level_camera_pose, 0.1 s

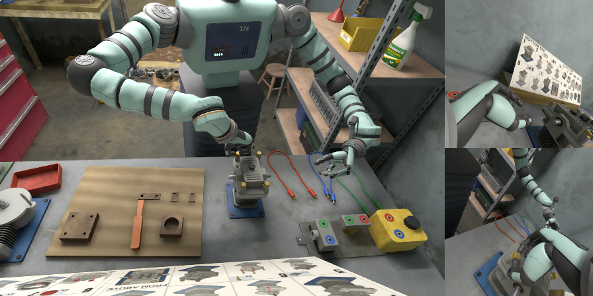R 77 519 471, -1 100 0, 96 1 27, 6, tips 15 26 90, 15 53 92, 6 36 62. L 313 521 439, -96 26 -8, -9 0 100, 12, tips 13 -22 104, 13 -56 105, 5 -37 62. Base. Camera 678, 4 72 69, 100 -6 0
R519630368499600500596501527006t500500500i500500500m500500500 L578630360404526492491500600012t500500500i500500500m500500500 B500500500

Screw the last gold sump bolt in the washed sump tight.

R520630368499600501589500545000t500504500i501495500
